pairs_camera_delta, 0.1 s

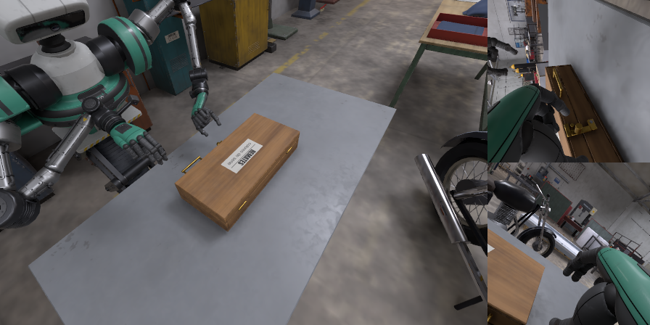R -260 -12 666, 47 77 42, 66 1 -75, 60, tips 15 9 124, 24 84 126, 6 84 125, -10 40 66, -21 39 60. L -129 -139 905, 64 75 18, 60 -62 50, 41, tips 15 -9 124, 15 -85 125, 6 -44 75, -10 -40 66, -21 -39 59. Base. Camera 681, -5 -66 -75

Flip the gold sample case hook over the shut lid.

R: position x=+0 y=+0 z=+0 grip=+1 thumb thumb_x=+0 thumb_y=+0 thumb_z=+0 index index_x=+0 index_y=+0 index_z=+0 middle middle_x=+0 middle_y=+0 middle_z=+0 ring ring_x=+0 ring_y=+0 ring_z=-1 little little_x=+0 little_y=+0 little_z=+0 | L: position x=+3 y=-17 z=+2 rotation rx=+0.0 ry=-0.1 rz=+0.1 thumb thumb_x=-1 thumb_y=+0 thumb_z=+0 index index_x=+0 index_y=+1 index_z=+0 middle middle_x=+0 middle_y=+0 middle_z=-1 ring ring_x=+0 ring_y=+0 ring_z=+0 little little_x=+1 little_y=+0 little_z=+0 | base forward=+0 left=+0 turn_left=+0.0
